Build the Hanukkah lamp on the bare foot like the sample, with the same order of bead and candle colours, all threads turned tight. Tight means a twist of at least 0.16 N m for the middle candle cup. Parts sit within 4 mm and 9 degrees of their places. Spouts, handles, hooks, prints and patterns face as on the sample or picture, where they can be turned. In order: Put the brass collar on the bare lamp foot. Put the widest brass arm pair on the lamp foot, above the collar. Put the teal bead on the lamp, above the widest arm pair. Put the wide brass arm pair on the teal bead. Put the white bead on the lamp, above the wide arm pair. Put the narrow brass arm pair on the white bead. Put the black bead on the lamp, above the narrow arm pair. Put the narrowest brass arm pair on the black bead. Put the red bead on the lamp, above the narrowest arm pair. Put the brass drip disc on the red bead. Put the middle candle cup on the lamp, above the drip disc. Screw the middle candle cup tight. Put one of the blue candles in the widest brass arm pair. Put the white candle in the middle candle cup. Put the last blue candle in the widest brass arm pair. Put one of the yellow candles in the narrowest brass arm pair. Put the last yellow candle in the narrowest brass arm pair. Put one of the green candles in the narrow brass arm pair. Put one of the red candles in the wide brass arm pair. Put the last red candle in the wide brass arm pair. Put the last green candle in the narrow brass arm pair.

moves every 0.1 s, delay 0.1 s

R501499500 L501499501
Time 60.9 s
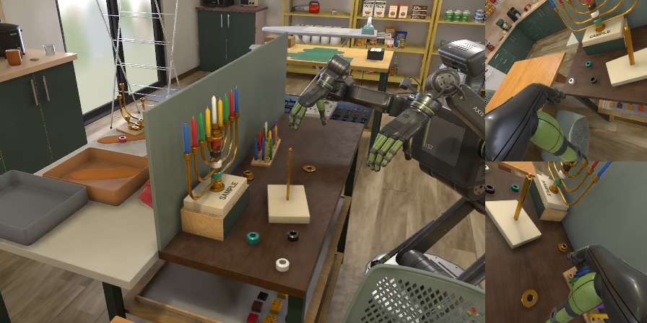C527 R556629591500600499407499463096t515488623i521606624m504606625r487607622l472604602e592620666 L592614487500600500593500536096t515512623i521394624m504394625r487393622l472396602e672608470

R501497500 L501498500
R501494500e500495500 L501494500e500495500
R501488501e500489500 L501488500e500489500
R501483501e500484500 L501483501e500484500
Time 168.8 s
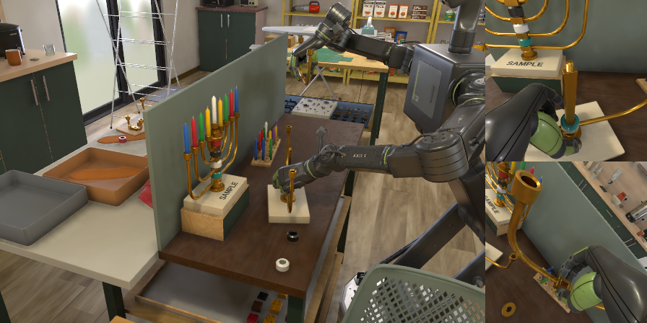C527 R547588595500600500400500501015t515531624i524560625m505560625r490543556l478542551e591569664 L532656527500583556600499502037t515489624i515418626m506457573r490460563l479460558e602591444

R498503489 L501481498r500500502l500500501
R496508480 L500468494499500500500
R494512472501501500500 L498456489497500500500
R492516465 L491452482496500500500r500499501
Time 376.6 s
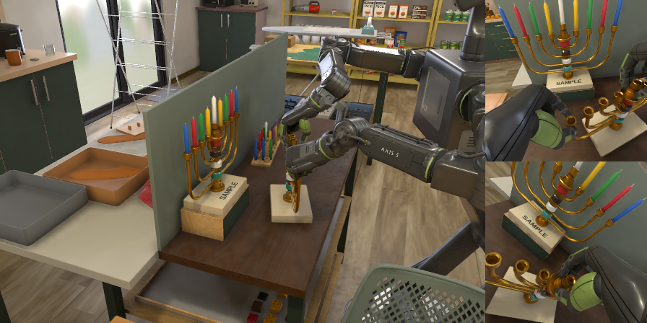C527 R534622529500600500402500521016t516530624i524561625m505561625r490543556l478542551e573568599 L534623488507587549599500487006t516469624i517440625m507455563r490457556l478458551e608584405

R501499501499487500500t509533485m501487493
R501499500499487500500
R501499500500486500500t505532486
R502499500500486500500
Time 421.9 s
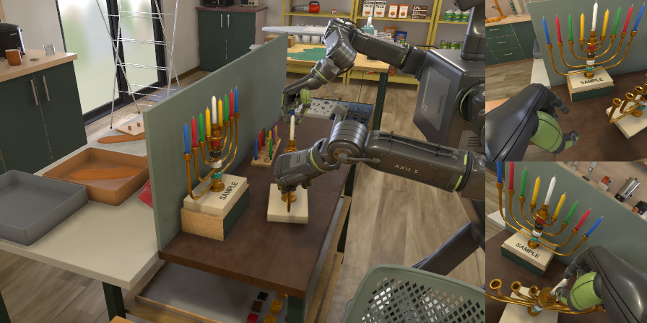C527 R532601529489598483406495532008t516530624i516561625m507545563r490543556l478542551e577555605 L527613456512586549597500476020t515477624i515429626m507457574r490460566l478461560e615582402

Rm500499504r500499504l501497504
Rm499499507r500499506l501498504
Rm499500505r500499505l501499503
R502496501m500500505r500498503l500500502
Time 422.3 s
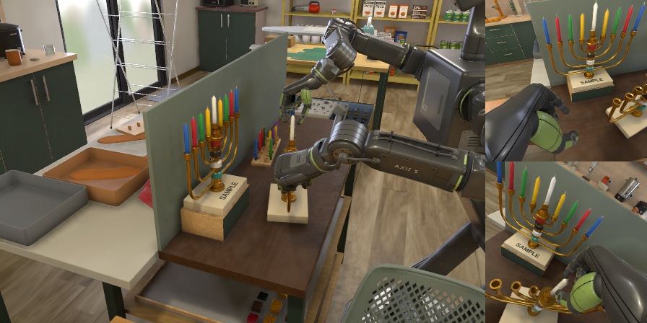C527 R532601529489598483405495532013t515527624i515567625m506543570r490541563l479539557e577555605 L527613456512586549597500476020t515477624i515429626m507457574r490460566l478461560e615582402

R502487502r500500502l500500502
R500481505r500500501
R495487517501500499500
R490500529502500499500
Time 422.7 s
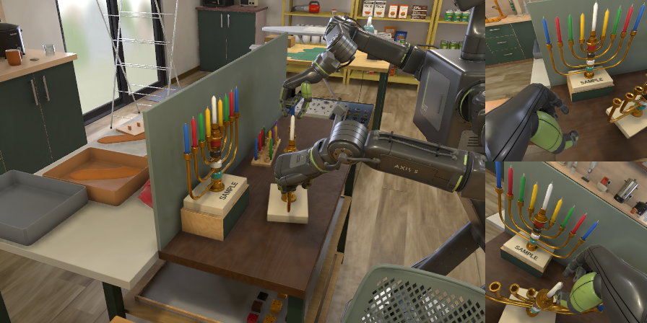C527 R532596530489598483405495532013t515527624i515567625m507543574r490540566l478539559e578553605 L527613456512586549597500476020t515477624i515429626m507457574r490460566l478461560e615582402

R485515539503500499500
R484527543503500498500
R484532544502500498500
R484532544503500498500
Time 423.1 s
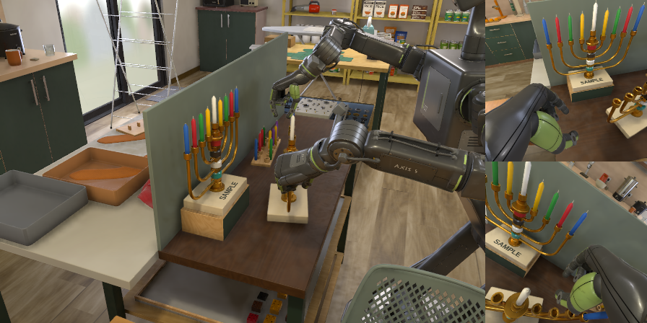C527 R524606549492599488405497532013t515527624i515567625m507543574r490540566l478539560e582559619 L527613456512586549597500476020t515477624i515429626m507457574r490460566l478461560e615582402

R485530543503500498500
R485530544503500498500
R486529545503500499500
R487529546503500499500
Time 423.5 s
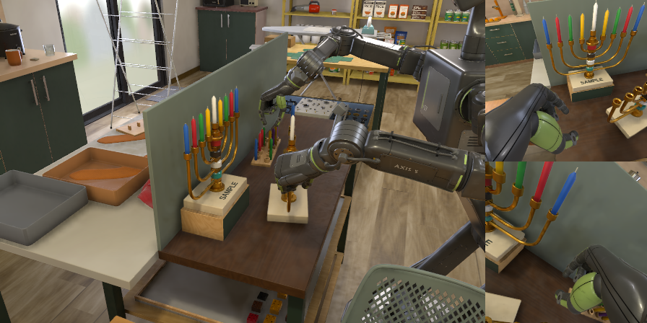C527 R518618566495600492405498532013t515527624i515567625m507543574r490540566l478539560e585565627 L527613456512586549597500476020t515477624i515429626m507457574r490460566l478461560e615582402

R487528547503500499500
R488527547502500498500
R490525549502500498500
R491525549503500499500
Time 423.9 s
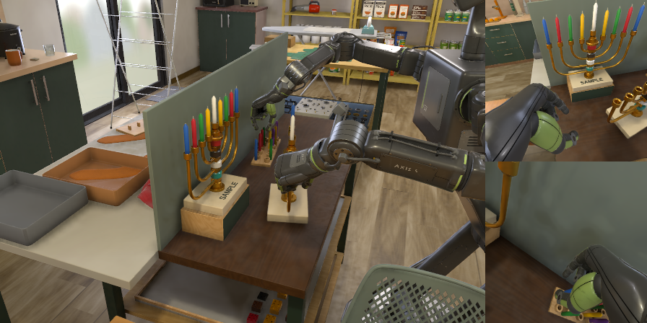C527 R513631586498600496405500532013t515527624i515567625m507543574r490540566l478539560e590571635 L527613456512586549597500476020t515477624i515429626m507457574r490460566l478461560e615582402

R491526547503500499500
R492528542503500499500
R496527527
R499523512
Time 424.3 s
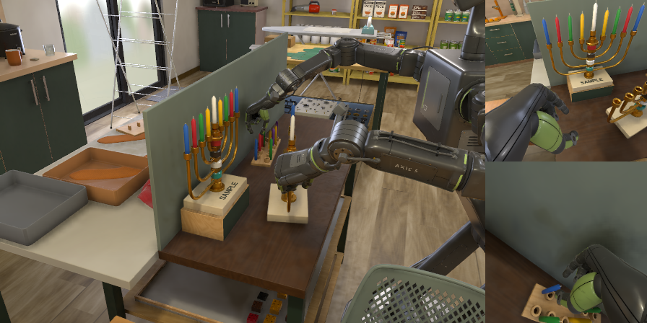C527 R509644606500600500405500532013t515527624i515567625m507543574r490540566l478539560e594578641 L527613456512586549597500476020t515477624i515429626m507457574r490460566l478461560e615582402

R501513504
R501503500
hold
hold
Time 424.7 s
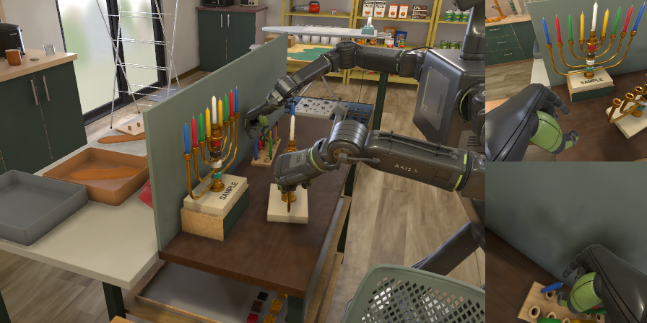C527 R508648607500600500405500532013t515527624i515567625m507543574r490540566l478539560e594580641 L527613456512586549597500476020t515477624i515429626m507457574r490460566l478461560e615582402

R501504500t500503501i500495500
R501509500
R501511501t500504500i500494500
R501510501t500506500i500494500
